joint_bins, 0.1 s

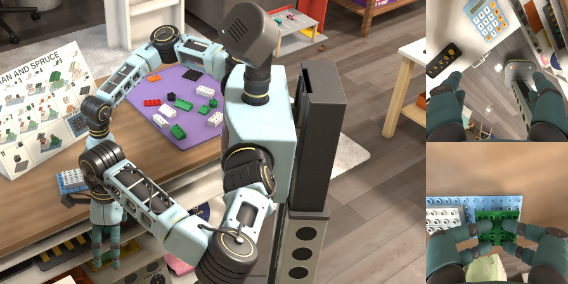R joints 89 42 -108 95 -92 72 33, 482 -182 39, -2 1 -100, -94 -35 2, 12, tips 19 -14 109, 19 14 109, -19 16 109, -19 -15 108. L joints 151 77 -130 120 111 -102 131, 369 324 287, 0 0 -100, 0 -100 0, 112, tips 19 66 131, 19 -66 131, -19 -66 131, -19 66 131. Torso joints 643. Base. Camera 178 1147 1231, -2 -78 -63, -100 0 3

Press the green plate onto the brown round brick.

128 128 128 128 128 128 128 0 128 128 128 128 128 128 128 128 128 128 128 128 128 128 128 128 128 128 128 255 128 128 128 128 128 128 128 128 128 128 128 128 128 128 128 128
